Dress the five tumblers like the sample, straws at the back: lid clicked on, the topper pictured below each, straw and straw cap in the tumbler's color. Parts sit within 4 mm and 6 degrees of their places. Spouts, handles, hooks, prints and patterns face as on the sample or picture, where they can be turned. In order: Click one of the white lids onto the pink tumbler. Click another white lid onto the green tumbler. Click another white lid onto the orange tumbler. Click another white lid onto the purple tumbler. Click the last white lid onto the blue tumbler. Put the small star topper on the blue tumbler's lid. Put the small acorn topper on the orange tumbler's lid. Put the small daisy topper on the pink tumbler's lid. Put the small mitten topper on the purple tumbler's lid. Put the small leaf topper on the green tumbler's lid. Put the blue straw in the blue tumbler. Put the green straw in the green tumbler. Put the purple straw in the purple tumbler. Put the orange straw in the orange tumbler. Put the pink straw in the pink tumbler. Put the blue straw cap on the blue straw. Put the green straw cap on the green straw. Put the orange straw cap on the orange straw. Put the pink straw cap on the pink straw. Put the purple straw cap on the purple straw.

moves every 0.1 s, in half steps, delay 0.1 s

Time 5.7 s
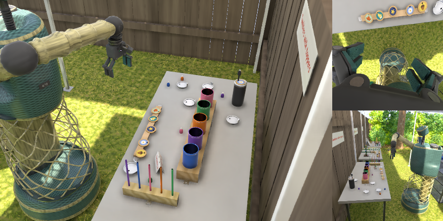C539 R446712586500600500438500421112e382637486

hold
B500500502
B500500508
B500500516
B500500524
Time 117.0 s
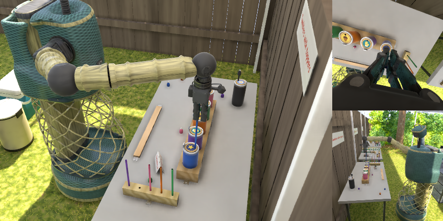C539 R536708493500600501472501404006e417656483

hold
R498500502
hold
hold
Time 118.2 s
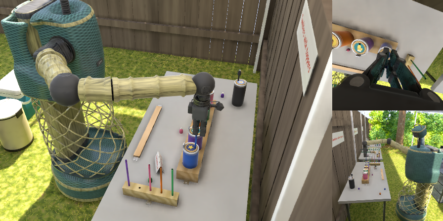C539 R537729492500600500472500404006e417665480

R500560502
R500546502
R500526502
R500510502
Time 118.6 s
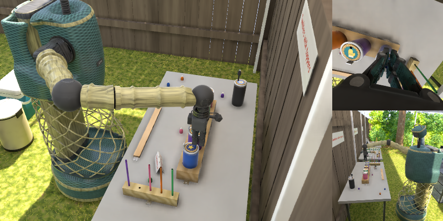C539 R537742492500600500472500404006e418670479

R500502502
hold
hold
R500500500502500500518
hold
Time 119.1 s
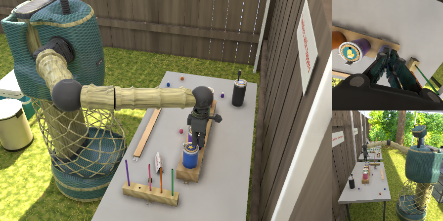C539 R537742493500600501472500404007e418671479

R500500502
hold
hold
hold
R500490500
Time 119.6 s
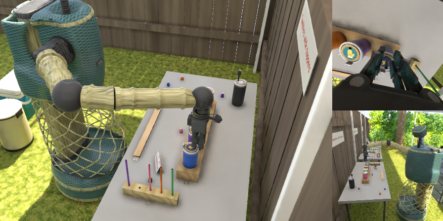C539 R537743493500600501472501404024e418671479

R500480500
R498466500
R496456496
R489452482500504500500
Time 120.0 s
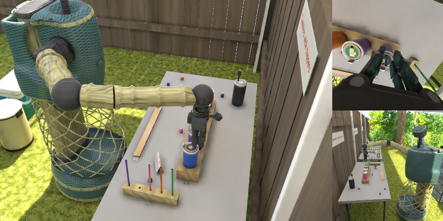C539 R537739492500600501472501404024e418669479

R477454465500508500500
R464466445498512500500
R454478426498516500500
R447490414500516500500
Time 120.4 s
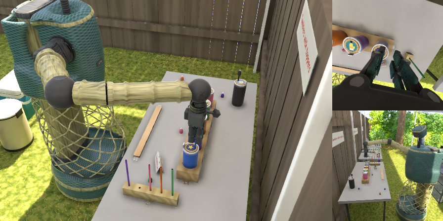C539 R532729485500600501467501406024e412666478

R441498404500516500500
R443502406500518500500
R447506416498516500500
R458510435498514502500
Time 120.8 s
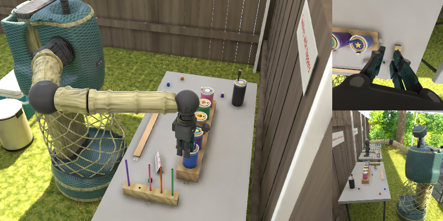C539 R520729464501600501455501411024e400668473

R470510451500510502500
R483510471500506500500
R490508488498504500500
hold
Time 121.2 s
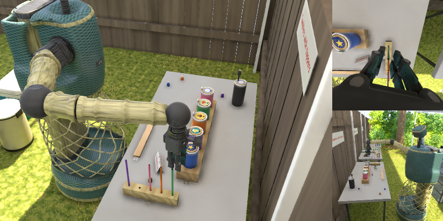C539 R512731453500600501448501414024e394670470

R500500502
hold
hold
hold
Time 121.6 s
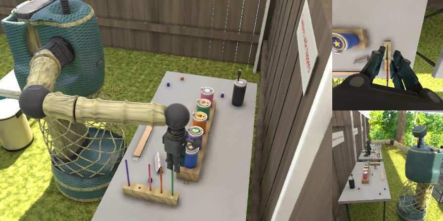C539 R512732452500600500447500415024e393671470

R500506502
R498514502498500498500
R496526500
R496534498498500496500
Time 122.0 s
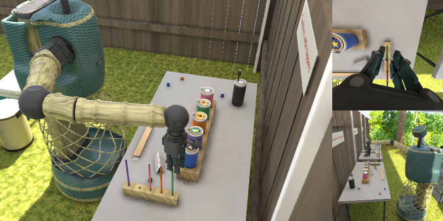C539 R512734452501600499448500415024e393671470

R498538500
R500534502
R500524502
R500516502
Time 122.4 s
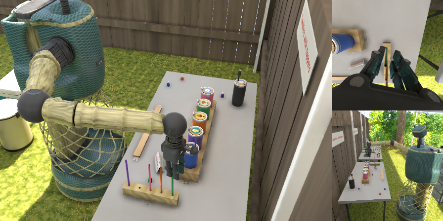C539 R511742452502600499447500415024e391674469

hold
R500500502
R500498502500500500483
hold
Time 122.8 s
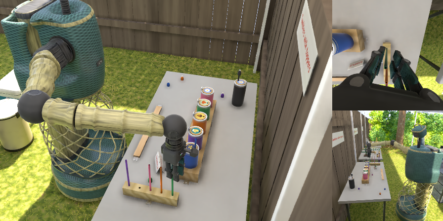C539 R511744452502600499447500415024e391675469

hold
hold
hold
R500498502500500500497
hold
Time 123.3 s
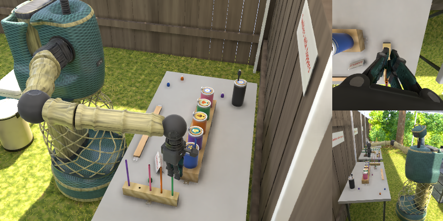C539 R511744452502600499447500415006e391675469

hold
R500490502
R500478502e500500500
R500458502
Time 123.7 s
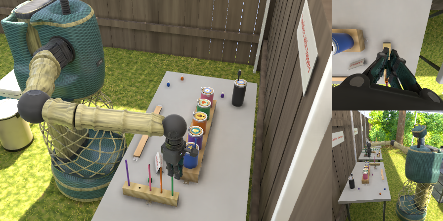C539 R511743452502600499447500415006e391675469

R500442502
R502420504
R502404508
R504390510500498502500
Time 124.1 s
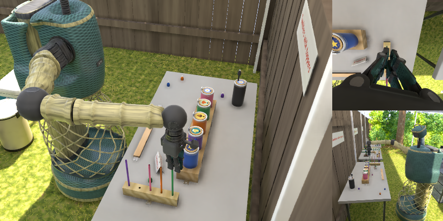C539 R511731452503600499447501415006e391671470

R504382514500496502500
R507382520500494500500
R511386528500494500500
R515402543500494502500
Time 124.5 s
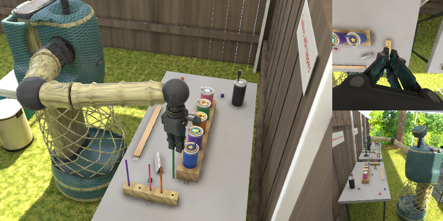C539 R512706455503600499450501413006e393662473

R522418557500494502500
R530442573500494502500
R535460589500494502500e535478519
R541478603500494500500
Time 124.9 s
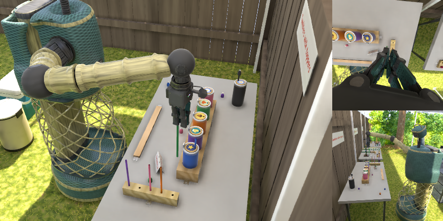C539 R517688466502600500454500411006e399653477

R544492612500494500500
R544500618500494500500
R546502620500494500500
R546504618502494500500
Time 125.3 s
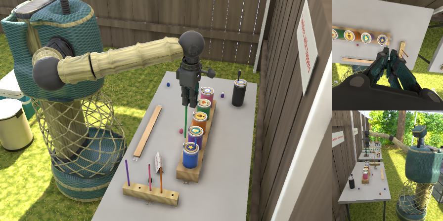C539 R526685490502600499458500409006e408649482

R546506616502494500500
R546510616502494500500
R544512616500494500500
R544516616500494500500
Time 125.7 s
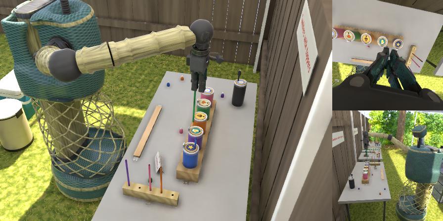C539 R537687516501600500462500407006e420645490

R546518618502494500500
R546518616502494500500
R546518616500494500500
R542524609500494500500
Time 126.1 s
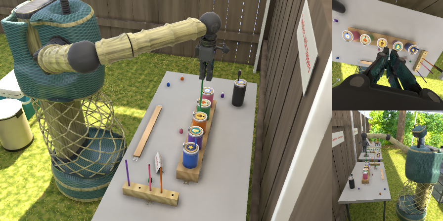C539 R547690542501600500467500406006e434643500

R539530603502494500500
R533530585502494500500
R528530569
R518530551500498498500
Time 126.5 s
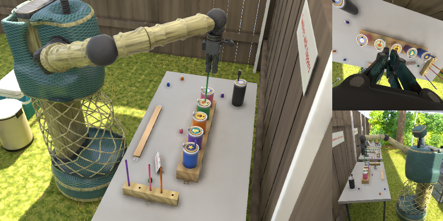C539 R555696564500600500471500404006e448644512

R511526532500498498500
R506518514
R502512506
R500506502
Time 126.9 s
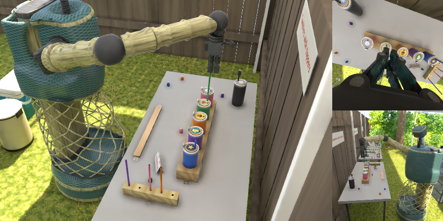C539 R559702571500600500472500404006e452646516

hold
R500500500
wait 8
R498500500
hold
